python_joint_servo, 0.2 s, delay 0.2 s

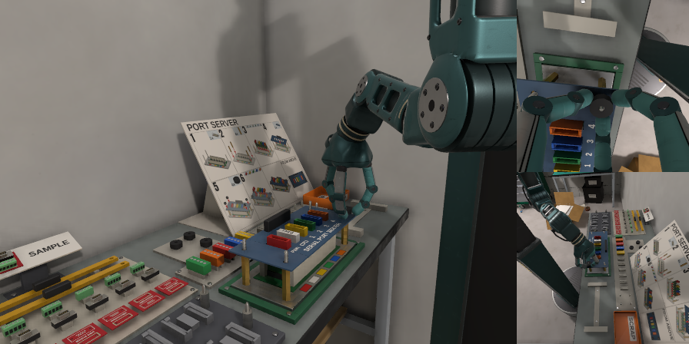R joints 111 -13 114 21 -67 147, 13 -272 90, 0 1 -100, -17 99 1, 25, tips 0 -22 152, 18 10 152, -18 10 152. Torso joints 813. Base. Camera 415 270 320, -35 -91 -22, -93 37 -3
arm.servo_j([1.938, -0.235, 1.992, 0.361, -1.163, 2.561])
arm.gripper.move(0.025)
arm.move_thumb(0.000, -0.022, 0.152)
arm.move_index(0.018, 0.010, 0.152)
arm.move_middle(-0.018, 0.010, 0.152)
torso.move(0.813)
base.move(0.000, 0.000, 0.000)

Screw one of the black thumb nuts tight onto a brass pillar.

arm.servo_j([2.064, -0.082, 1.851, 0.703, -1.704, 1.716])
arm.gripper.move(0.027)
arm.move_thumb(0.000, -0.021, 0.152)
arm.move_index(0.019, 0.011, 0.152)
